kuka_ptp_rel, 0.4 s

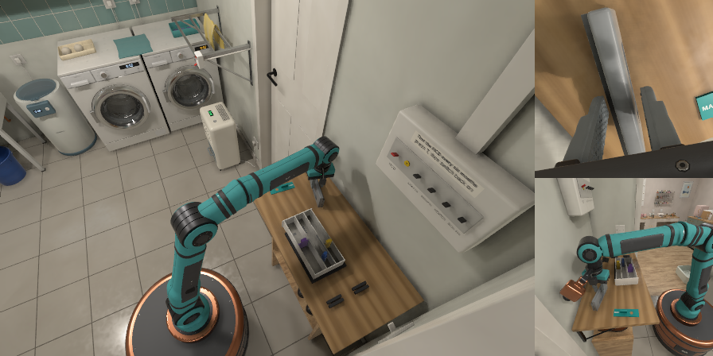R joints 10 13 80 0 86 -64, 782 -130 71, -1 0 -100, -81 59 1, 32. Camera 119 -498 1066, 43 44 -79, 71 -71 -1

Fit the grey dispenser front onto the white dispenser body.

PTP_REL {A1 -0.07, A2 -0.11, A3 0.19, A4 -0.28, A5 -0.38, A6 0.10}
GRIP(0.0)
